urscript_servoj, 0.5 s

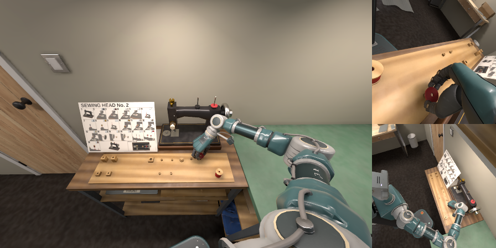R joints 47 62 -63 91 107 -71 -84, 455 -243 47, 1 -1 -100, -17 99 -1, 28, tips 15 23 125, 24 65 126, 7 67 126, -10 41 59, -22 41 53. Torso joints 728. Base. Head -21 44. Camera 130 -34 653, 68 -25 -69, -35 -94 0
servoj([0.8203, 1.0829, -1.0974, 1.5830, 1.8747, -1.2384, -1.4662])
rq_move(182)
set_thumb([0.015, 0.023, 0.125])
set_index([0.024, 0.065, 0.126])
set_middle([0.007, 0.067, 0.126])
set_ring([-0.010, 0.041, 0.059])
set_little([-0.022, 0.041, 0.053])
set_torso([0.728])
set_base([0.000, 0.000, 0.0000])
set_head([-0.3602, 0.7619])

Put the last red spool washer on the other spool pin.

servoj([0.9455, 1.1598, -1.0125, 1.7621, 1.8701, -1.2189, -1.0570])
rq_move(221)
set_thumb([0.016, 0.030, 0.123])
set_index([0.023, 0.060, 0.125])
set_middle([0.006, 0.064, 0.124])
set_ring([-0.010, 0.042, 0.057])
set_little([-0.021, 0.041, 0.053])
set_base([0.000, 0.000, -0.0003])
